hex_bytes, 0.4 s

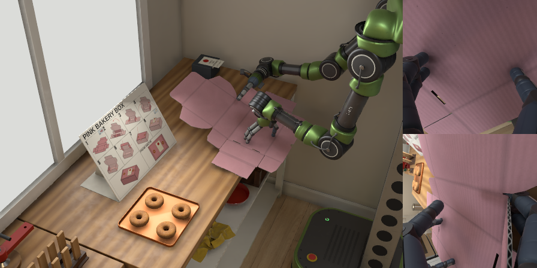R 176 1337 1999, -63 56 -54, 0 70 72, 78, tips 0 -47 145, 12 49 146, -12 48 147. L 260 1395 1797, -19 96 18, 91 11 39, 117, tips 0 68 145, 12 -65 146, -12 -66 146. Base. Camera 1414, 0 61 79, 100 0 0

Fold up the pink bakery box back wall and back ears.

6547CD7B377C8852E57F88008008008007E57FB8007F38018087FA8037658037E52F68007E7801800800800800800800800800800
